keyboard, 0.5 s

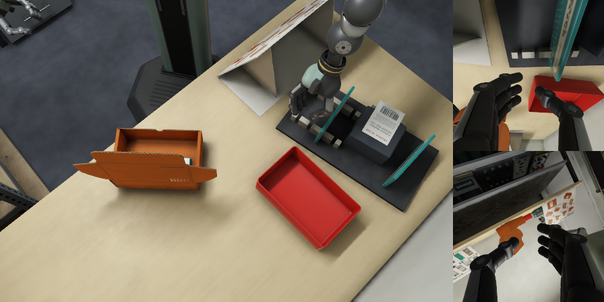R -608 928 772, 89 25 -39, 46 -42 78, 31, tips 0 -25 145, 23 23 147, 0 24 147, -23 24 146. L 208 884 447, -18 95 -26, 74 -4 -67, 21, tips 0 20 145, 23 -19 146, 0 -19 147, -23 -19 147. Base. Camera 1838, 0 94 35, 100 1 0

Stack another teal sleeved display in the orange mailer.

L> d100 r7 w39 q5 j3
